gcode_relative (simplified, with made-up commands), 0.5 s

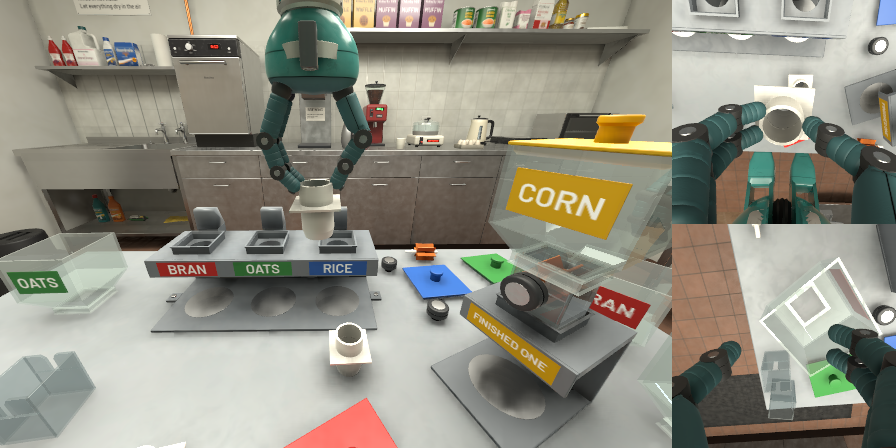R 515 -501 198, 0 0 -100, 3 100 0, 74, tips 0 -46 146, 12 45 146, -12 45 146. L 478 23 283, 1 0 -100, 1 -100 0, 31, tips 0 24 145, 12 -23 146, -12 -25 146. Base. Head 0 23. Camera 199 0 341, 92 0 -39, 0 -100 0

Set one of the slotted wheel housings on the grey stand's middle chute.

T1 G91 G1 X0.0 Y0.0 Z0.0 A0.0 B0.0 C0.0 S73.4
T2 G91 G1 X0.1 Y0.0 Z0.3 A0.0 B0.0 C0.0 S16.7
M100 (base) 91.0 -21.1 0.2
